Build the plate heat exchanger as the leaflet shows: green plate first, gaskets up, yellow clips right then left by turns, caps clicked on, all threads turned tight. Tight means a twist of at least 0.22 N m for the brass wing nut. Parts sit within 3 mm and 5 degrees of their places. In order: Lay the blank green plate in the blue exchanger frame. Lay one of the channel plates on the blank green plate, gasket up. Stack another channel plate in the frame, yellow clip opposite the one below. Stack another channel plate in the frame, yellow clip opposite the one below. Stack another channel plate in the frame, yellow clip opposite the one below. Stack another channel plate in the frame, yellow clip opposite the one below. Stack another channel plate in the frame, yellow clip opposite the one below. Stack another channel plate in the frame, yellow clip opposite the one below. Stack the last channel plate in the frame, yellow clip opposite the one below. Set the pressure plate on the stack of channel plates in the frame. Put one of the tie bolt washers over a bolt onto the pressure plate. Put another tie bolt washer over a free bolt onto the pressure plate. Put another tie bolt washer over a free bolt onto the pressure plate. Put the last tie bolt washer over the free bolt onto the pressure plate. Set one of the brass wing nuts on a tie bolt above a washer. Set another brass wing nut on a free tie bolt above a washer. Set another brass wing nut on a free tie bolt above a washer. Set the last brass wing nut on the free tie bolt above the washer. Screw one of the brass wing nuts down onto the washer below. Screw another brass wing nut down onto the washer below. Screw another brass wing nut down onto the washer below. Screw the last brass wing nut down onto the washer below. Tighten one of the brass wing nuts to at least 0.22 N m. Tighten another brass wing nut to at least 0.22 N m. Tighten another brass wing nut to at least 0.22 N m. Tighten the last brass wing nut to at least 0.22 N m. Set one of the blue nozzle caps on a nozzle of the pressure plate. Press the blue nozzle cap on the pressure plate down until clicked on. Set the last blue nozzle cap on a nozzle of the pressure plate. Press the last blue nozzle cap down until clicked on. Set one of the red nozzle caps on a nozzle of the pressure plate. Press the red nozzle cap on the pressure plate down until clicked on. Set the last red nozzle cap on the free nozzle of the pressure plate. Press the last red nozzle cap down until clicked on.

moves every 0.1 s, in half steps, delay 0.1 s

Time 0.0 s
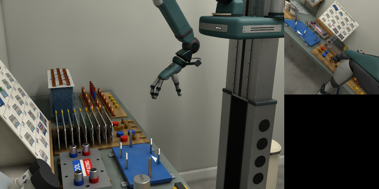C516 R527595573500600500405500467096t515488623i521606624m504606625e513465572

hold
B500500503
B500500510
B500500520
B500500531
B500500540
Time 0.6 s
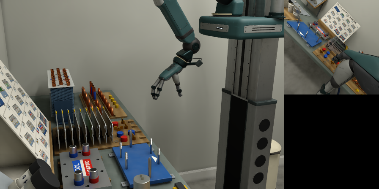C516 R528595570500600500407500464096t515488623i521606624m504606625e513465570

B500500550
R501500498 B500500558
B500500565
B500500571
B500500577
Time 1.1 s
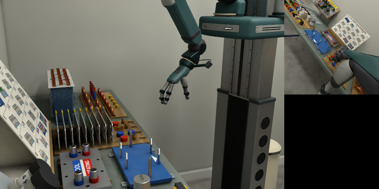C516 R536596556500600500416500446096t515488623i521606624m504606625e521465554

B500500581
B500500584
B500500586
B500500587
B500500586
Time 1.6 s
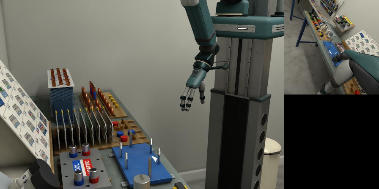C516 R553596538501600500435500424096t515488623i521606624m504606625e539465532

B500500584
B500500580
B500500576
B500500571
B500500564
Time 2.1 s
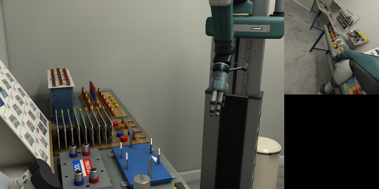C516 R574595526501600500459500409096t515488623i521606624m504606625e563465516

B500500556
B500500547
B500500538
B500500528
B500500517
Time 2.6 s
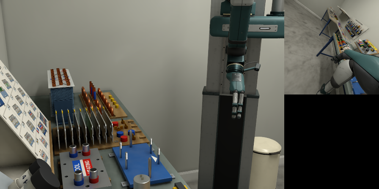C516 R588595522501600500475500403096t515488623i521606624m504606625e580465510

R498500500
B507500501
B519500500
B534500500
B547500500
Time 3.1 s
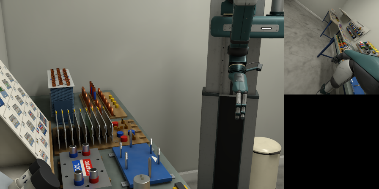C516 R589595518500600500477500403096t515488623i521606624m504606625e582465506

B557500500
B563500500
B566500500
B565500501
B561500501
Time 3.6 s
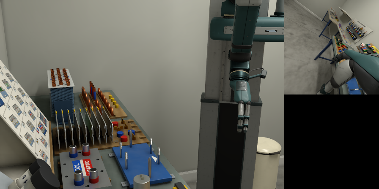C516 R582596488500600500477500403096t515488623i521606624m504606625e575465479

B554500501
B544500500
B531500500
B516500500
B505500497
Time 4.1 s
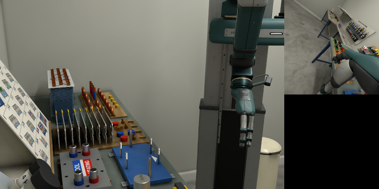C516 R576596465501600500478500403096t515488623i521606624m504606625e570465454

B500500491
B499500480
B499500469
R498500498 B500500459
B500500451
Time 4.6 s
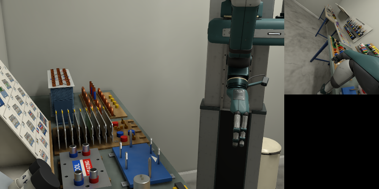C516 R571596466500600500471500404096t515488623i521606624m504606625e565465454

B500500443
B500500436
R498500500 B500500429
B500500424
B500500419
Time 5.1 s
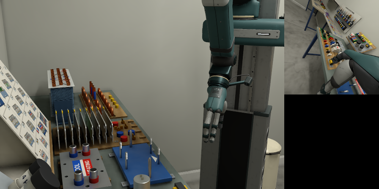C516 R554595473500600500451500413096t515488623i521606624m504606625e546465461

B500500416
B500500414
B500500414
B500500414
B500500416
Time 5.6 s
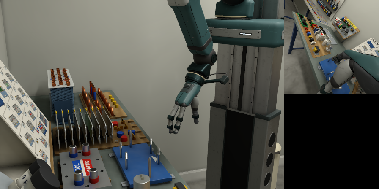C516 R533595487500600500427500431096t515488623i521606624m504606625e523465478

B500500418
B500500422
B500500428
B500500435
B500500442
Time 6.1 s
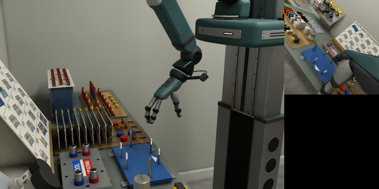C516 R519595505500600500411500454096t515488623i521606624m504606625e506465500

B500500450
B500500459
R500500500 B500500468
B500500478
R501500498 B500500489
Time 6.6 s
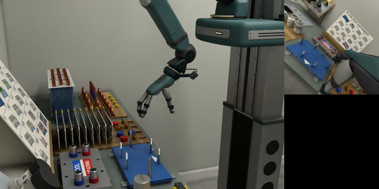C516 R513595517500600500405500468096t515488623i521606624m504606625e499465515

hold
hold
hold
Rt500501500i500499500m500499500
R495500502t500512501i500488501m500488500
R487498504502502501500t500511501i500487501
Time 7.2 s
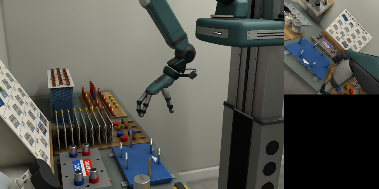C516 R513595518500600500405500469096t515488623i521605624m504606625e499465517

R472496510502504501500t500514501i500487501m500488500
R460496515504506502500t500513500i500488500m500488500
R444496521505506503500t500512500i500489500m500488500
R431494525505506503500t500512500i500490500m500488500
R419492530507506504500t500511500i500489500m500488500
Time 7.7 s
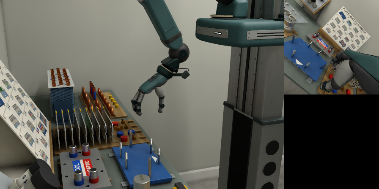C516 R505595520499600502404500472062t515508624i521584626m504587625e499461522

R413490533508506502500t500510500i500488500m500488500
R410490534508504502500t500509500i500487500m500488500
R410490534508502502500t500509500i500487500m500488500
R410492534510502503500t500510500i500493500m500488500
R409492536509500505500t500511500i500493500m500494500
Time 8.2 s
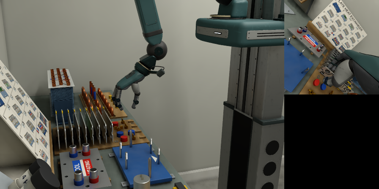C516 R483593528498600508403500476030t515523625i521567626m504568626e500453533

R409492536508500502500t500504500m500495500
R410490534508500502500t500504500
R410490534508498502500t500502499i500497499m500498499
R411490533510496503500t500503500i500500499
R415492533508496502500
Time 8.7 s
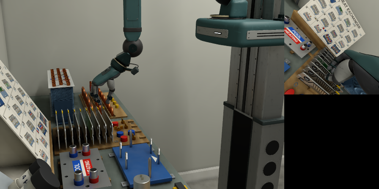C516 R460591537496599516403500475013t515532625i521559626m504560625e500451540

R423492530508498502500i500501500m500501500
R438494524505498503500
R451496517505498503500
R467496512
R477498509
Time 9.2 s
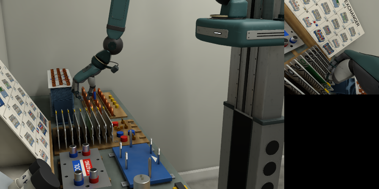C516 R442589544494597521404500473011t515534625i521560625m504560625e499453544

hold
hold
hold
hold
R500508500e500508500
R500526500e500526500
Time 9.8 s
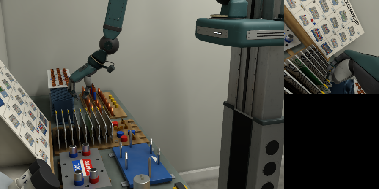C516 R439589545494597522404500473011t515534625i521560625m504560625e499454545

R500544500e500542500
R500552500e498552499
R500554500e497554501
R500550500e498550499
R500540500e502540501
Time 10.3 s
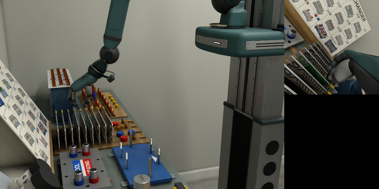C516 R439599545494597522404500473011t515534625i521560625m504560625e498464545

R500522500e504524500
hold
hold
hold
hold
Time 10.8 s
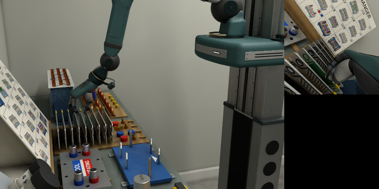C516 R439605545493597522404500473011t515534625i521560625m504560625e499469545

hold
R500506500
R501512498500498500500
R499520497
R499522497500498500500
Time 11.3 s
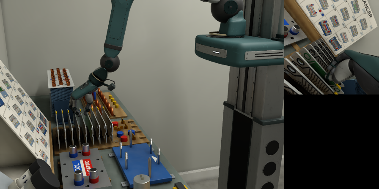C516 R439606545494597522404500472011t515534625i521560625m504560625e498471544

R499518497
R500514500t500506499i500496500m500496500
R500508500500500500500
R500506500t500505500i500495500m500496500
Rt500503500i500495500m500496500
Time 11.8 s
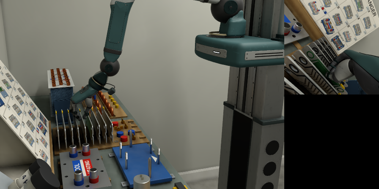C516 R439610545493597522404500472003t515538624i521556625m504557625e497474544

Rt500498500i500495500m500496500
Rt500503499i500498499m500501500
Rt501510497i499496498m500500499
R502500501t502517494i499494497m500499499
R502490501t502516494i499492496m500497499
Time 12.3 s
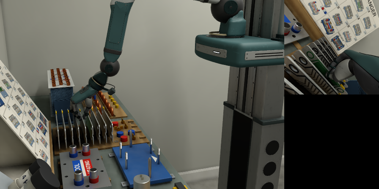C516 R439610545493597522404500472000t515539624i521554625m504555624e497474544

R500474500i500490496m500496499
R500456500t501511496i500491496
R500440500t501509497i500493497
R500414500t501510497
R504396497500500496500t501512496i499492497m501496498
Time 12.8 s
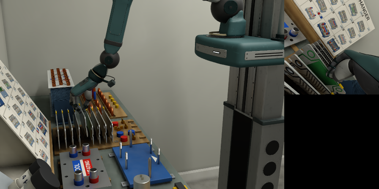C516 R439600545494597522404500472000t515540624i522554625m504555625e500467544

R519406476498498483500t501514495i499491497
R537432451495498466500m500495497
R553468424495496448500i499490496
R564492407497496437500
R569506398501494433500
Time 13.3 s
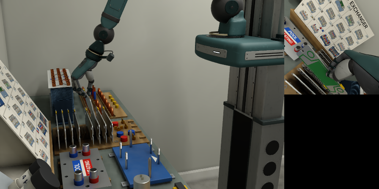C516 R449583534519596520408524469000t515540624i522554625m504555625e510450540

R571510395506494433500
R573520394511492431500
R573530394517492432500
R571546399522492432500
R568560405527492435500
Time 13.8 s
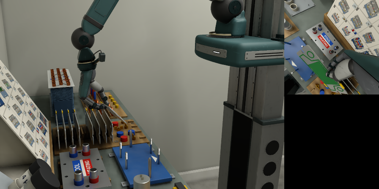C516 R468586508567569529439573469000t515540624i522554625m504555624e506460524

R564572412532492438500
R560574419534492443500
R555566434533492454500
R545552449527492465500
R530534468519494476500
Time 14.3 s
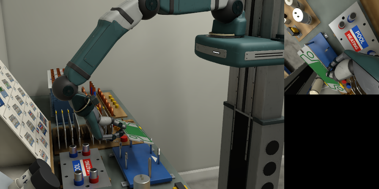C516 R484601487586520547482598491000t515540624i522554625m504555624e502501503

R518522482513496484500
R506508492
hold
hold
hold
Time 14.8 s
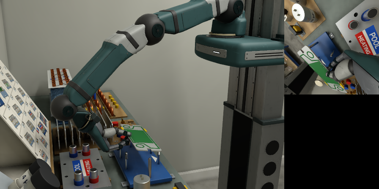C516 R488605483586508551492600498000t515540624i522554625m504555624e506520499

R501508503497500501500
R501516503496498503500
R502524501496498503500
R500528500t501511496i499493497m501497499
R500530500499500502500t500504499i500498499m500499500
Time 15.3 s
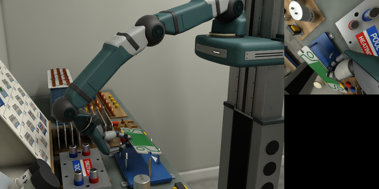C516 R488608484585510551491599496000t515540624i522554625m504555624e506521499

R502528501498500504500t500499500i500501500m500501500
R502520501494500508500t500497500i500503500m499503500
R502514501491500513500t500497500i500503500m500503500
R501512503488500519500
R504518502487500520500m500501500
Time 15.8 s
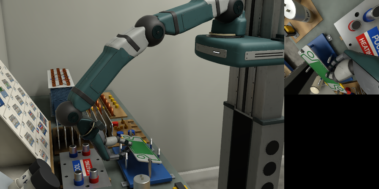C516 R488614484584518551484598492006t515537624i522557625m503558625e506521499

R505520503485500524500
R505520503483500527500m500499500
R505514503482500531500
R505510503479500532500
R505508503478500534500
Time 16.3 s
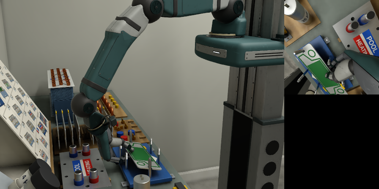C516 R489620484577543546462590478007t515536624i522558625m504558625e504503498

R506508505478500534500
R506506505478500534500
R507506504479500532500
R507506504481500533500
R505506503482500531500
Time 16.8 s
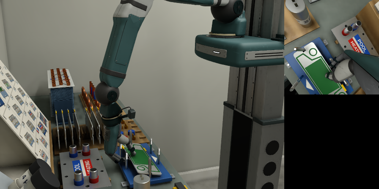C516 R490623485560571536439570464007t515536624i522558625m504558625e506486499

R497504501486500522500
R488502498492502511500
R480502494497502505500
R480500494t500501499
R488500496
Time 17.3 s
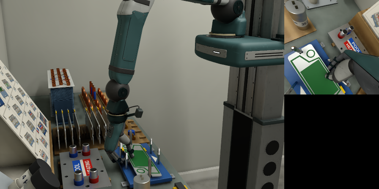C516 R488624484550582529429557459008t515535625i522559625m504558625e506482500

Rt500499500m500501500
Ri499501500
hold
R500498500m500501500
R499486502498500504500
R499466502496500507500
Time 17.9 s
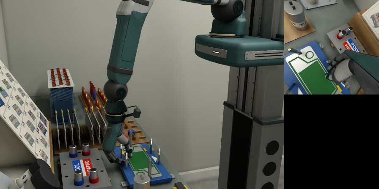C516 R487624484550582529429557459009t515535624i521559625m504559625e506482500

R497434501491500513500
R494410508488502519500t500499500i500501500m501501500
R477410540488502523500
R457426574491502527500
R441444600494502529500
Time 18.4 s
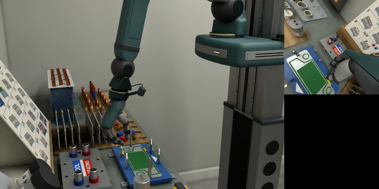C516 R483606489536591521421542455011t515534624i521560625m504560625e510465506

R436456611496502529500
R435464615500502530500
R435472615503504529500
R432486618506506528500
R430502617507508526500
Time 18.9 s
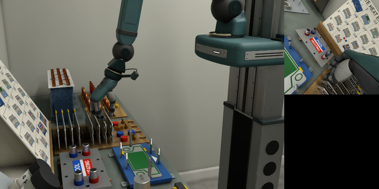C516 R466597516512597519412520457012t515534624i521560625m505560625e509455525

R430520617508510524500
R432534613509512523500
R437540607508512520500
R444538595509510518500
R459528569506506514500
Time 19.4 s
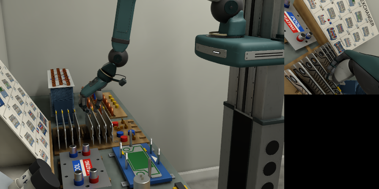C516 R449603543496597525406504467012t515534624i521560625m505560625e502463542

R475518543504504509500
R489508521
hold
R499502502
hold
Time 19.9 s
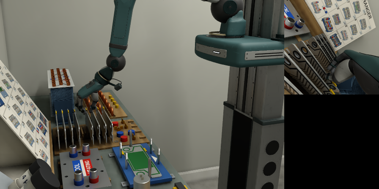C516 R444606551491596528405500469012t515534624i521560625m505560625e499469548

hold
R500506500
R501512498
R501518498
R501520498
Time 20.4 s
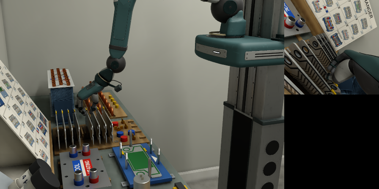C516 R444608551491596528405500469012t515534624i521560625m505560625e498471548

R501518498
R501514498t500505500i500495500m500496500
R498510499
Rt500505500i500495500m500496500
R500502500t500505500i500495500m500496500
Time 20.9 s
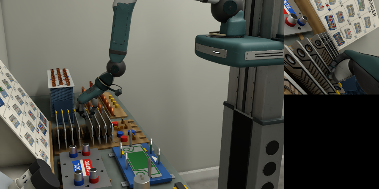C516 R444611551491596528405500469004t515537625i521556625m505557625e497474547

Rt500503500m500496500
Rt500500499i500500499m500495500
Rt501506498i500496498m500500499
Rt501513495i499493497m500499498
R500494500t502519494i499490497m500498498
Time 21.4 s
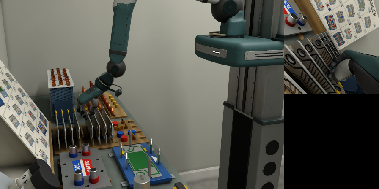C516 R444611551491596528405500469001t515538625i521554625m504554625e497474547

R500480500i499489496m500496498
R500462500m500495498
R500446500502500501500
R500424500502498501500
R503396499
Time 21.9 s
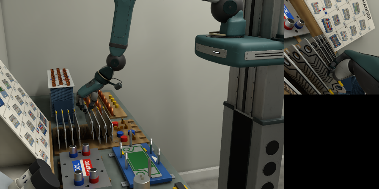C516 R444603551491595528405500469000t515540625i521554626m504555625e499469547

R512390486509488500500
R531412462521466502500
R547440441535446502500
R554460431541436503500
R555470429542432506500
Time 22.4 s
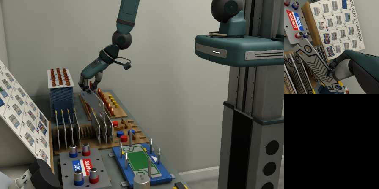C516 R450581543479589540417506444000t515540625i521554626m504555625e511449543

R557478430541432508500
R557484430541432508500
R557492430542432511500
R555502434541432512500
R554510436540434514500
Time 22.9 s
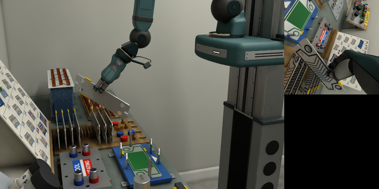C516 R463576526445569548460529413000t515540625i522554626m504555625e518443532

R554518436540434514500
R554522436541432517500
R553524437542432519500
R552526439541434521500
R552530444540434523500
